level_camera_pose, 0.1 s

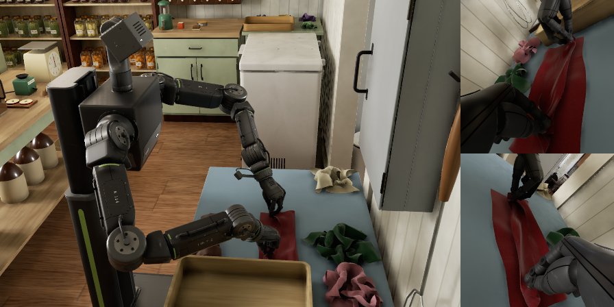R 80 881 1032, 6 100 4, 78 -8 62, 0, tips 11 37 105, 19 38 104, 3 45 106, -9 36 47, -18 35 43. L 115 881 1225, 4 100 -6, -60 7 80, 0, tips 12 -39 105, 21 -39 105, 2 -40 105, -8 -36 46, -18 -35 42. Base. Camera 1675, -1 47 88, 100 3 0
R520720508506600504578492562000t500500500i500500500m500500500r500500500l500500500 L529720556504600494440507580000t500500500i500500500m500500500r500500500l500500500 B500500500

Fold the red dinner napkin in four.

R519722508505600503578494562000t503516493i498496498m501490495 L528722556503600496440505580000t501486494i497507497m502507496
